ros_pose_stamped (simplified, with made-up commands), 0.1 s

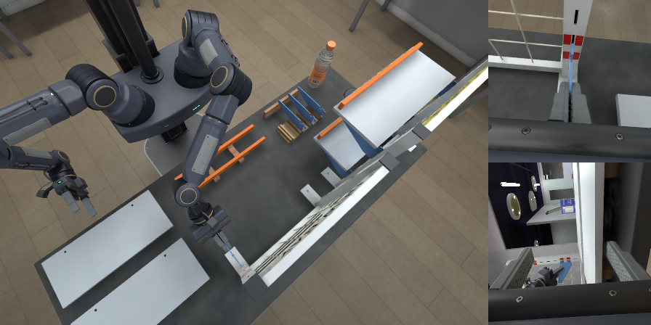R 275 -472 83, 100 0 -4, -4 0 -100, 94. L 671 -172 136, 77 0 -64, 0 -100 0, 2. Base. Camera 713 -171 912, -26 26 -93, 64 77 4
right_pose: {position: {x: 0.2755, y: -0.4723, z: 0.0828}, orientation: {x: -0.509, y: 0.511, z: -0.491, w: 0.489}}
right_gripper: {position: 0.0940}
left_pose: {position: {x: 0.6708, y: -0.1722, z: 0.1357}, orientation: {x: 0.906, y: 0.000, z: 0.423, w: 0.001}}
left_gripper: {position: 0.0025}
base: {forward: 0.0000, left: 0.0000, turn_left: 0.000}

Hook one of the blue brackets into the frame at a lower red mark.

right_pose: {position: {x: 0.2753, y: -0.4724, z: 0.0828}, orientation: {x: -0.509, y: 0.510, z: -0.491, w: 0.489}}
left_pose: {position: {x: 0.6775, y: -0.1713, z: 0.1355}, orientation: {x: 0.905, y: 0.000, z: 0.424, w: 0.002}}
left_gripper: {position: 0.0000}
